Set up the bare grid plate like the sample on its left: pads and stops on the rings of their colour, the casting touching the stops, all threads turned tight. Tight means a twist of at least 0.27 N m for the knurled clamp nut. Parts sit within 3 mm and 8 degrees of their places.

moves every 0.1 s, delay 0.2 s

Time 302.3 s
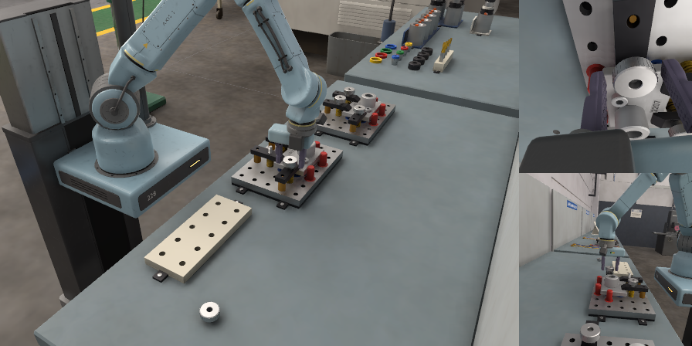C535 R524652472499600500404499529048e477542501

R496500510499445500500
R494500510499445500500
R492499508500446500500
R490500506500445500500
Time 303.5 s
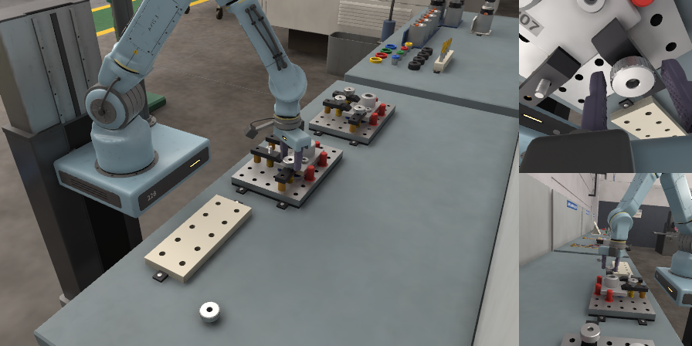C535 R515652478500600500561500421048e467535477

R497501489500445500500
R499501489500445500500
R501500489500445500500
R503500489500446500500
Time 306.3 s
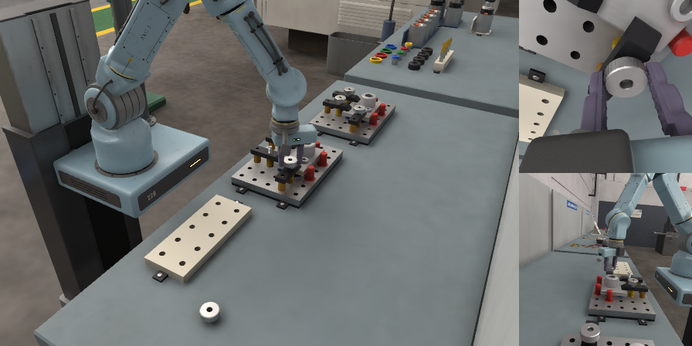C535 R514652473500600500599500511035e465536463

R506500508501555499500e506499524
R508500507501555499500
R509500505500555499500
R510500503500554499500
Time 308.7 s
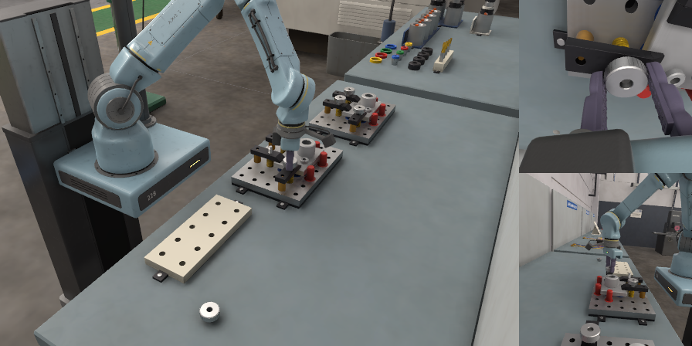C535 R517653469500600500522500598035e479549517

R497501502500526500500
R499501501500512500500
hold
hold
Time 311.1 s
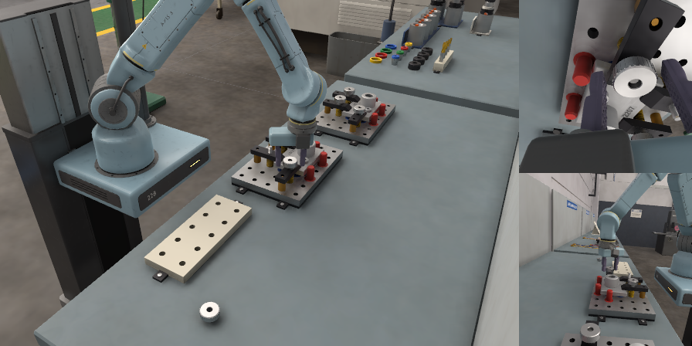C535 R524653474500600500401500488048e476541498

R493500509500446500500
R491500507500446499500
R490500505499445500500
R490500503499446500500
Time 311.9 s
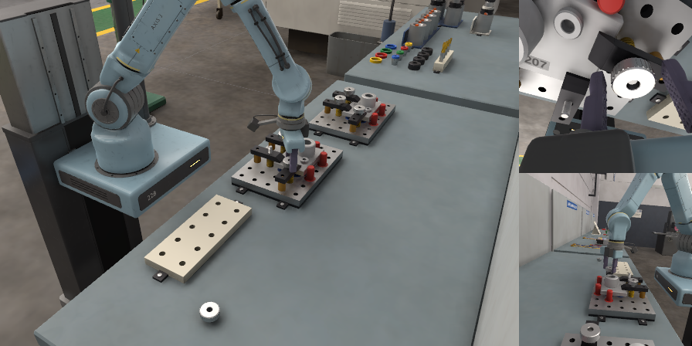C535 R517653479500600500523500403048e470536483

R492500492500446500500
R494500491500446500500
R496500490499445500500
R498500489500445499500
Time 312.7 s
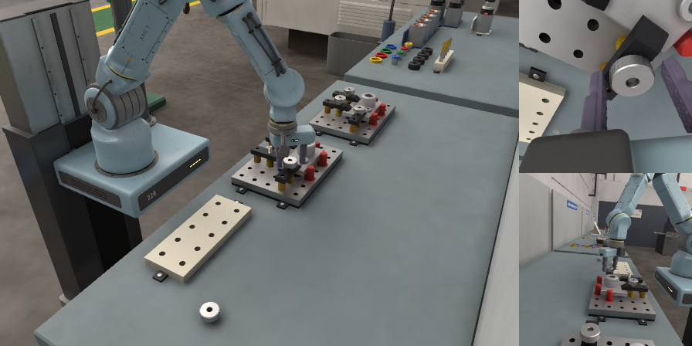C535 R513653472500600500594500533048e464536462

R508500494500450500500
R507500499500461500500
R506500501500475500500
R503500501500489500500
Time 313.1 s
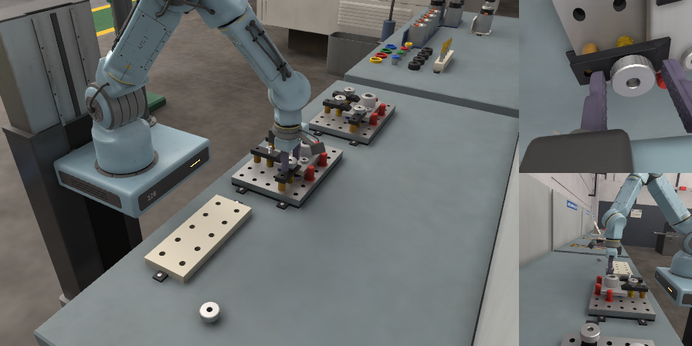C535 R516653469500600500544500590048e464540453

hold
hold
hold
R500500500500500500460
R500500500500500500460
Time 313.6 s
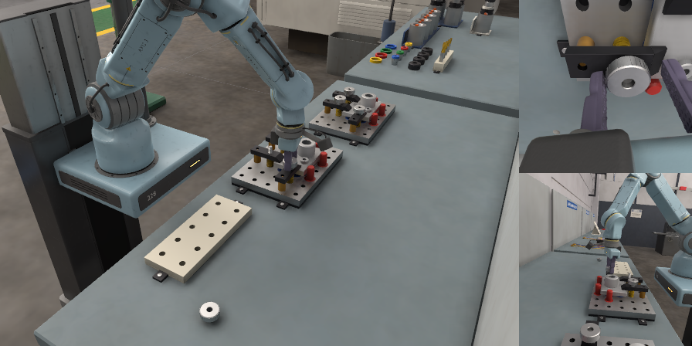C535 R517653469500600500529500596048e465541450

R500500500500500500460
R500500500500500500463
hold
hold
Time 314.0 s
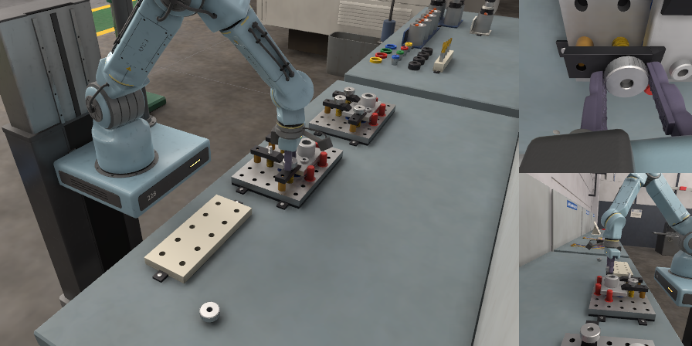C535 R517653469500600501529500596036e465541451

R499500499499505500500
R498501500499516500500
R496501502499530500500
R495501504500544500500
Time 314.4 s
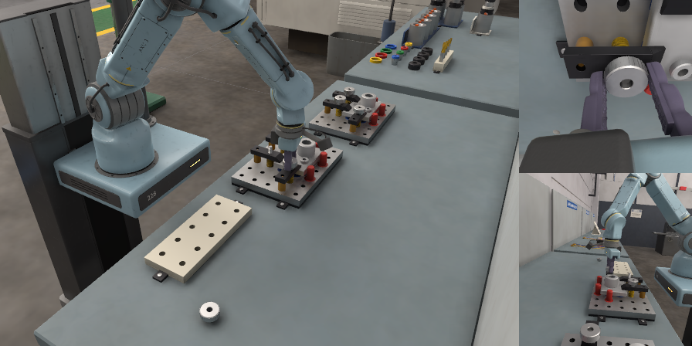C535 R517653469500600501530500595035e465541451

R495502506500552500500
R496502507500555500500
R498502508500555500500
R500503509500555500500
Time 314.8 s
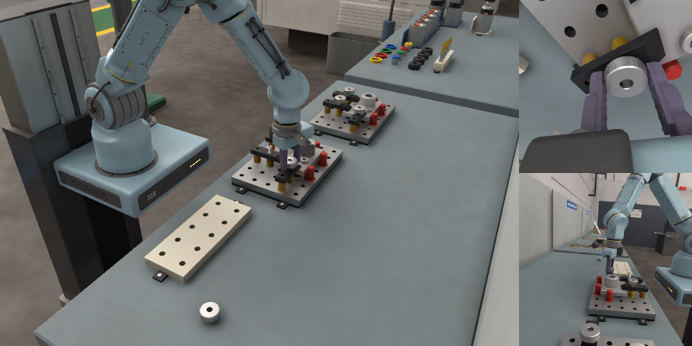C535 R515653471500600500580500559035e465538458

R502503509500555500500
R504503508500555499500
R506503508500555499500
R507503507501555499500
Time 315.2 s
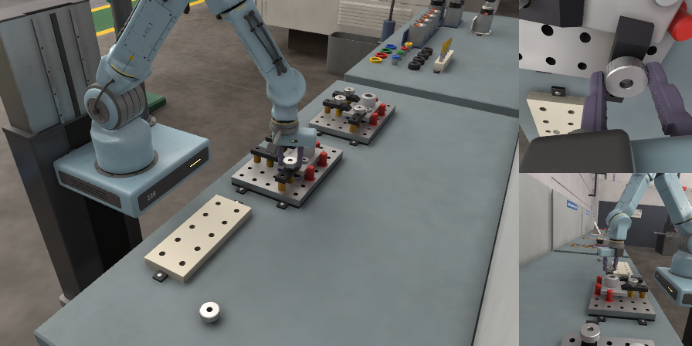C535 R514653474500600500598500480035e466536468

R509503505501555499500
R510503504501555500500
R510503502501555500500
R511503500500555500500
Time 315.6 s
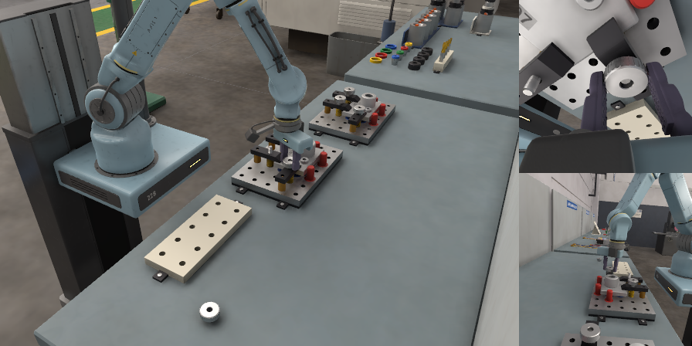C535 R516653477500600500550500414035e468535477

R510503498500555500500e510505522
R510502496501554499500e509506521
R508502494501554499500e508506518
R506502492500555499500
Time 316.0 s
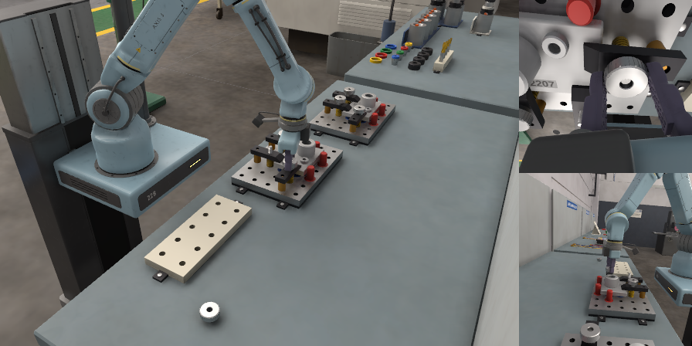C535 R519653478500600500469499405035e471536487

R504502491500555499500
R501502491501556499500
R499503491501555500500
R497503491501556500500
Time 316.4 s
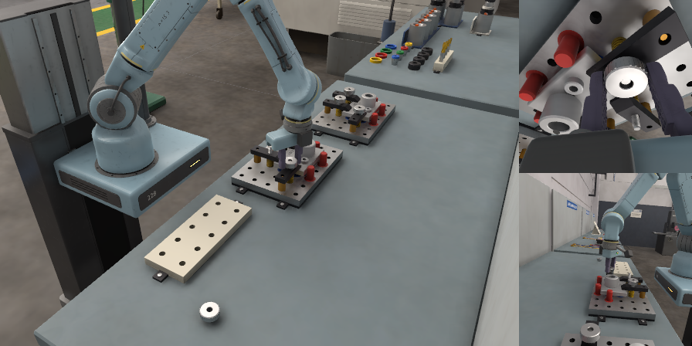C535 R522653475500600499409500459035e474539495

R495503492500556500500
R494503494500556500500
R493503495501556500500
R491502497501556500500
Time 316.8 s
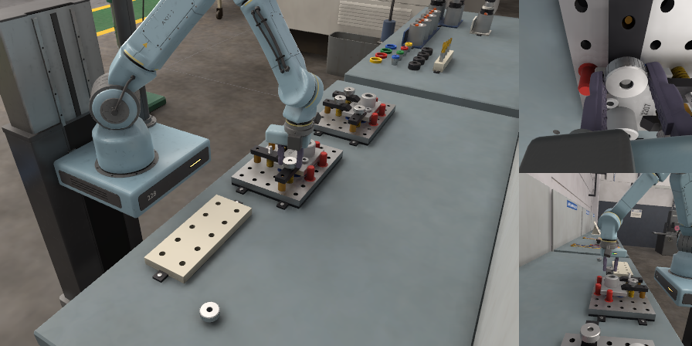C535 R523653472500600500405500530035e477542503

R491502499500556500500
R492502501501557500500
R492502503501557500500
R492502505500556501500
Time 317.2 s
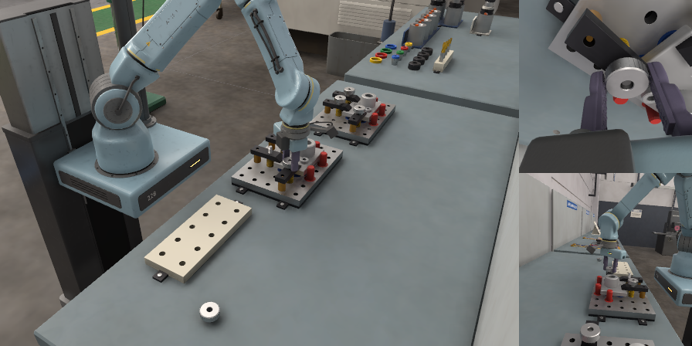C535 R520653469500600500468500595036e479546512

R493502505501552501500
R494502504501540500500
R496502503501526500500
R498501502501513500500
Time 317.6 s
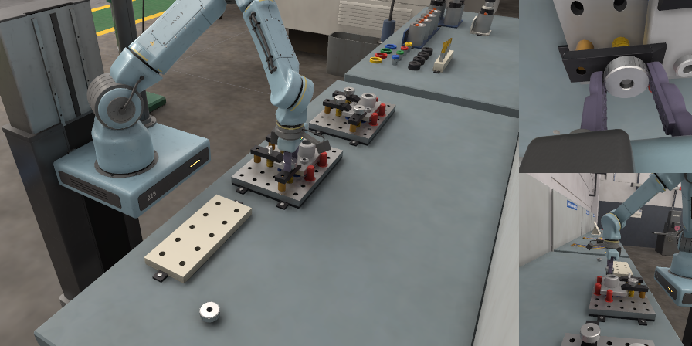C535 R517653469500600500547501588036e481552522

hold
hold
R500501501500501500515
hold
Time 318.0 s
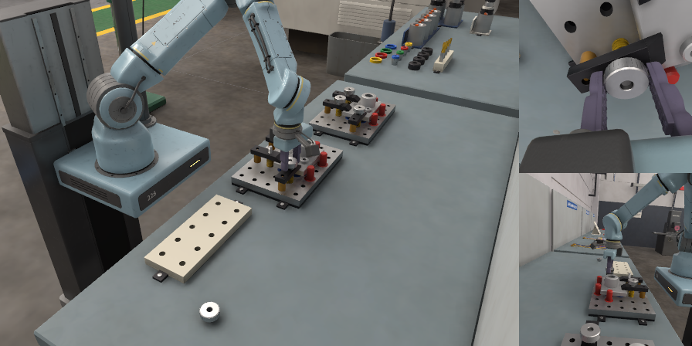C535 R516653470500600500566500575035e481554526

hold
hold
R500496500
R498487498
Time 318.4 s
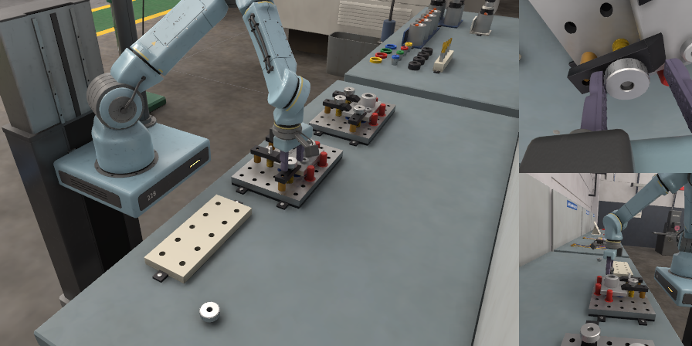C535 R516654470500600500566500575050e481555526

R496477494500497500500
R495467487500490500500
R492472478500479500500
R487489464500465500500
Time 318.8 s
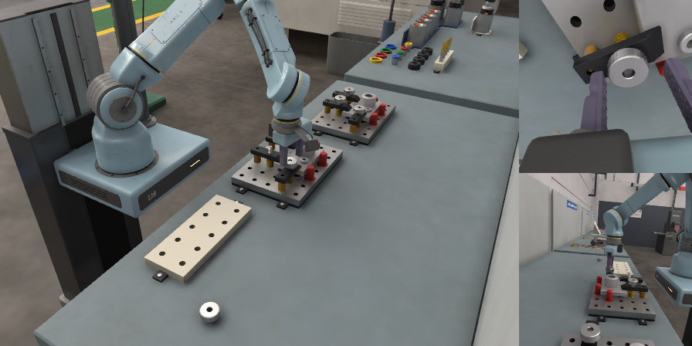C535 R515648469500600500565500576050e478551525

R483505454500456500500
R482510451500454500500
R482509452500453500500
R483509453500453500500
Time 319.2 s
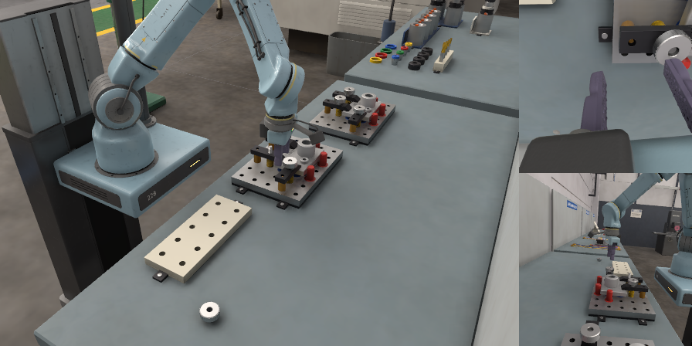C535 R510642455500600500523500597050e475541508

R483509453499454500500
R483509453499454500500
R482509452500453500500
R482509451500452500500
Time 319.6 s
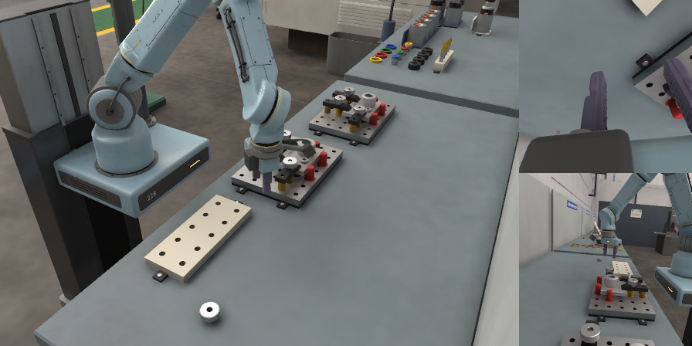C535 R502647434500600500454500589050e474539484

R481509451499451500500
R481510450499451500500
R481510451500452500500
R481509451500452500500
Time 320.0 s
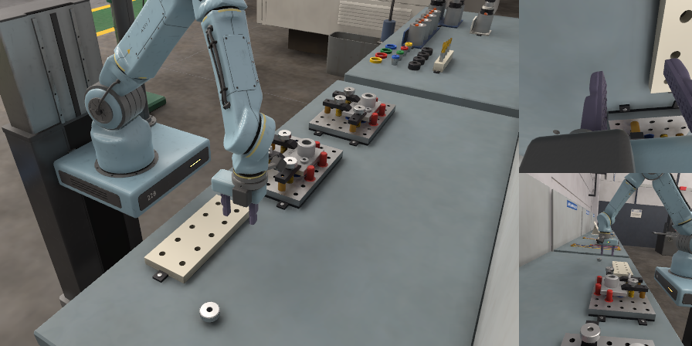C535 R495651412500600500406500534050e469540461

R481509450499451500500
R481511450499451500500
R483514455499456500500
R489520471499472500500
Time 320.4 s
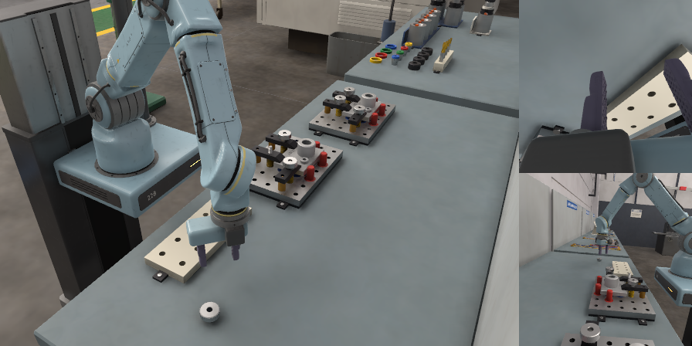C535 R488655393500600501404500471050e461545440

R495524488500488500500
R500516498500496500500
hold
R500500501
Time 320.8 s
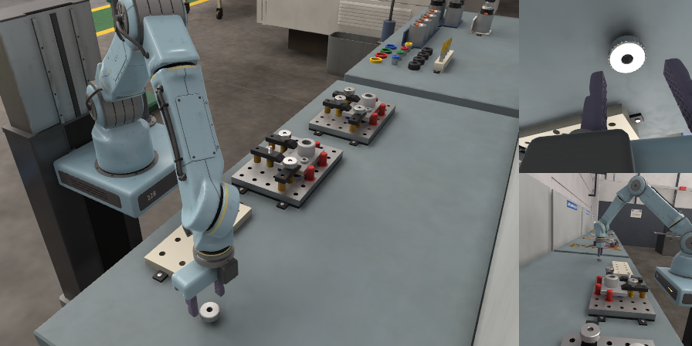C535 R482664377500600501433501425050e456553426

hold
R500501500
R501503501
R501507501499500501500
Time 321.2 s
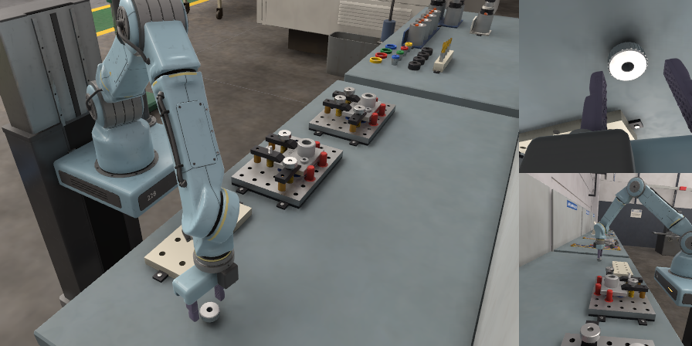C535 R482665377500600500434500425050e456553425

R500510500
R499511499500501500500
R498509498
R499506499
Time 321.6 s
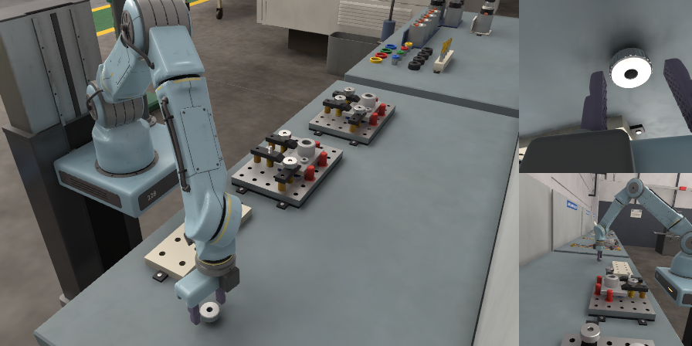C535 R482668377499600500434499425050e457555425

R500503499
hold
R500500500
hold
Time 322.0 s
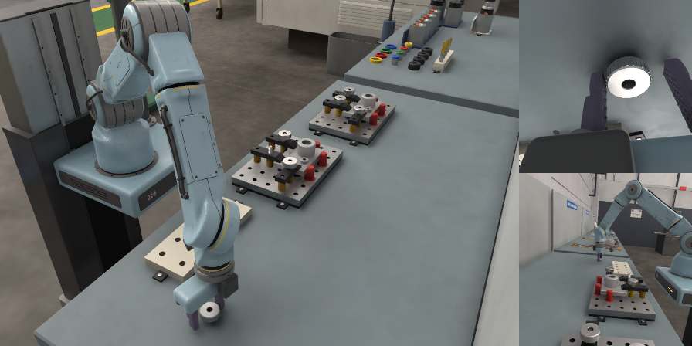C535 R482670376500600500433500425050e457557423

R500500500500500500460
R500500500500500500460
R500500500500500500460
R500500500500500500463
hold
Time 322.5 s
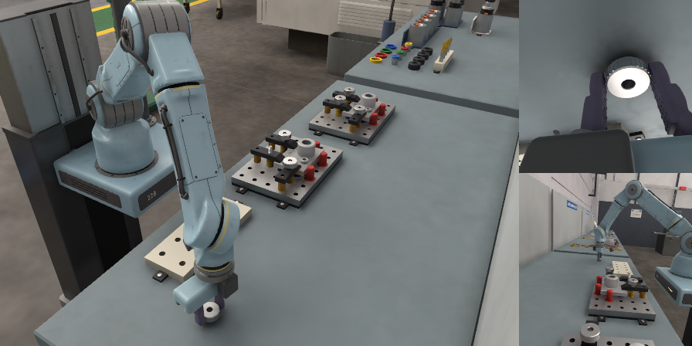C535 R482670376500600500433500425036e457557423

hold
R500497501500499500500
R501484504500496500500
R502471510500491500500
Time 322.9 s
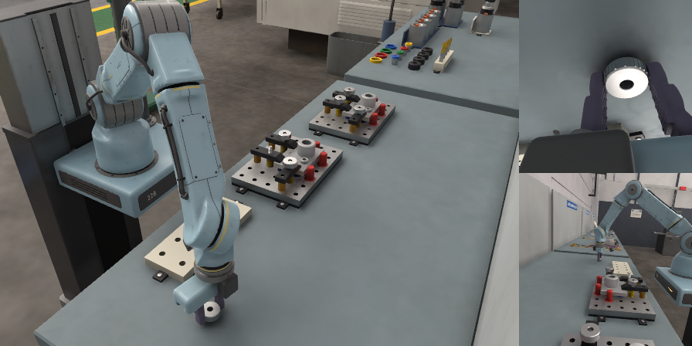C535 R482670376500600500433500425035e457557423

R506474528500476500500
R510484545500461500500
R512489552500454501500
R512490554500452501500
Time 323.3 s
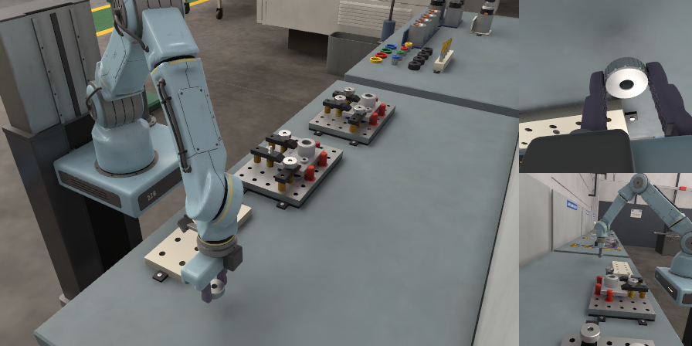C535 R484661385500600500456500410035e454549429

R511491553500453500500
R511490553500452500500
R512490553500453500500
R512491553500454500500
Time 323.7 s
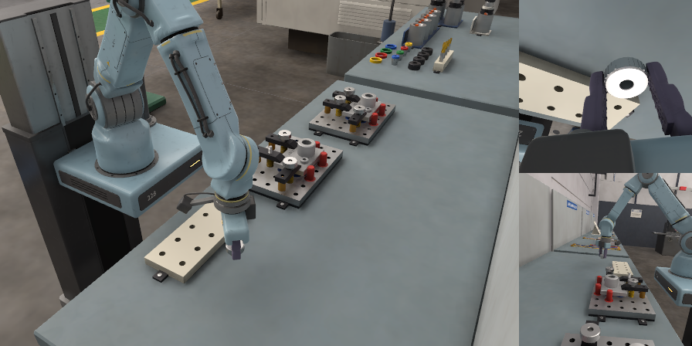C535 R488657409500600499527500404035e451540438

R512491554500453500500
R511490553500453500500
R512490553500453500500
R511490553500454501500
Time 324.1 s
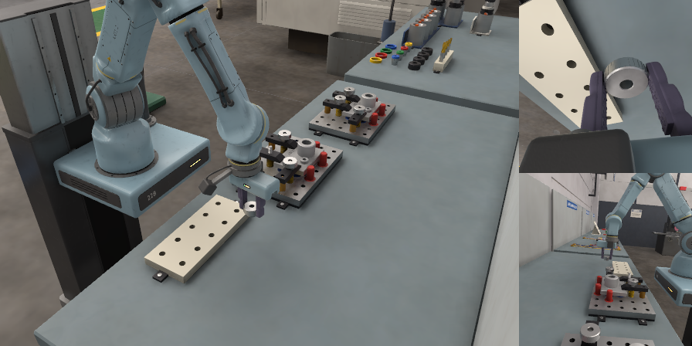C535 R493652433500600499584499446035e450534447

R512491553500453501500
R512491554500453500500
R512490553501454500500
R511490553501453501500
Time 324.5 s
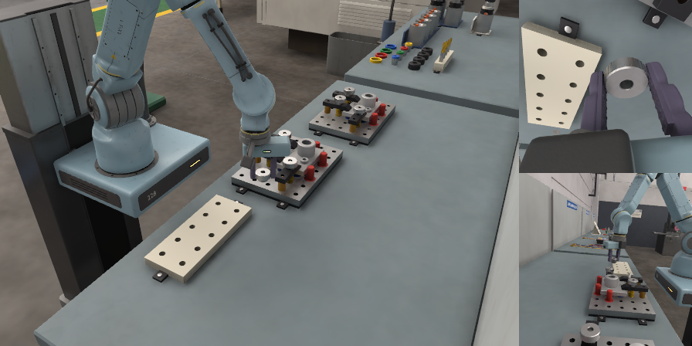C535 R497649453500600499600500507035e450531455

R512491553500453500500
R512493550500456500500
R509501539500467500500
R505509523501480500500
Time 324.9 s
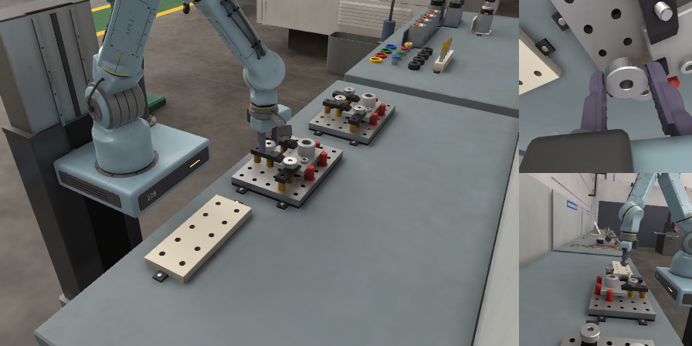C535 R502644479500600499564500577035e452530460

R502509510501490500500
R501505503
hold
hold
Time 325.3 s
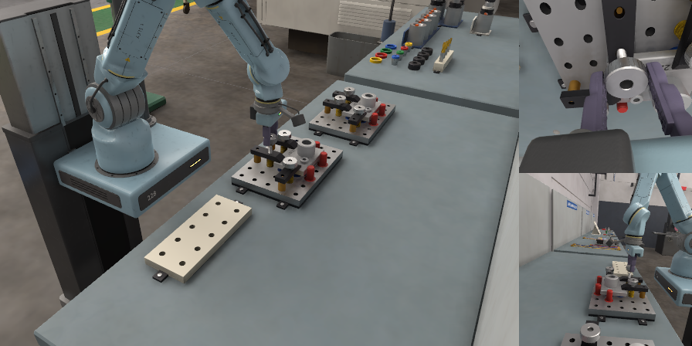C535 R504647488500600500540500592035e458533462

R500500499
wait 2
R500501500
R499503499500500501500
R499505499
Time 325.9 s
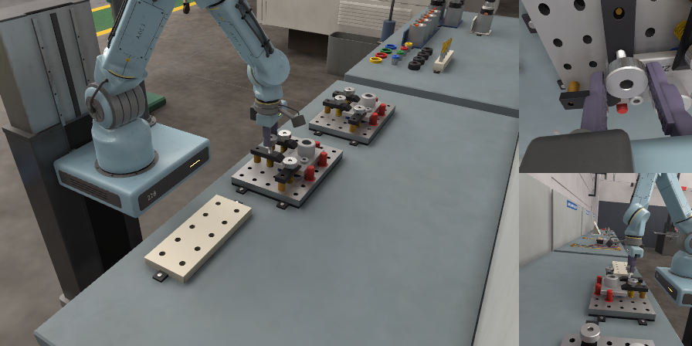C535 R504647488500600500541500591035e459533462

R500505500
R500505501e504501504
R500506500
R500507500
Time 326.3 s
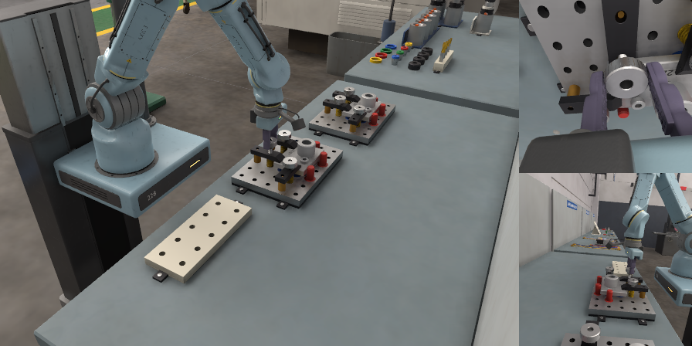C535 R504649488499600500541500591035e461534461

R500507500
hold
hold
R498502501500513500500
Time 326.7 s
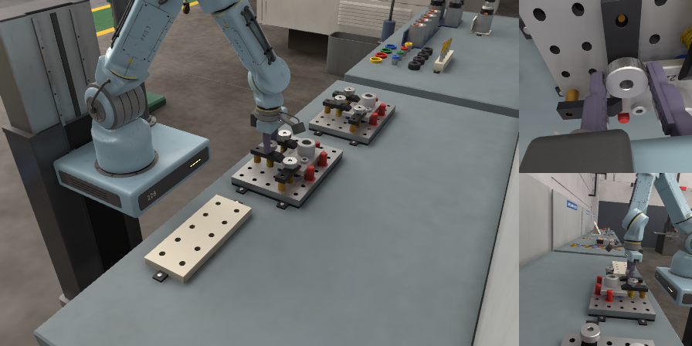C535 R504652488499600500541500591035e463535462

R496502502500527500500
R495502503500540500500
R495502505500551500500
R496501507500556500500
